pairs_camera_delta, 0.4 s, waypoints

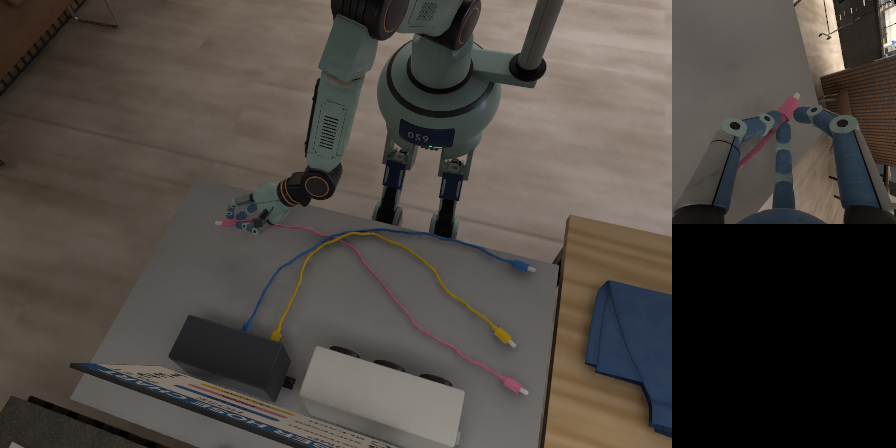R -222 -13 1150, -77 33 54, -33 -94 11, 12, tips 0 -12 147, 19 11 146, -8 4 148. Base. Camera 1864, -7 -52 -85

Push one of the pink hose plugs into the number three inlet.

position x=-22 y=+20 z=-45 rotation rx=-1.3 ry=-7.9 rz=-13.6 grip=-12 thumb thumb_x=+0 thumb_y=+13 thumb_z=-7 index index_x=+0 index_y=-1 index_z=+0 middle middle_x=+13 middle_y=-17 middle_z=-12 | base forward=+0 left=+0 turn_left=+0.0
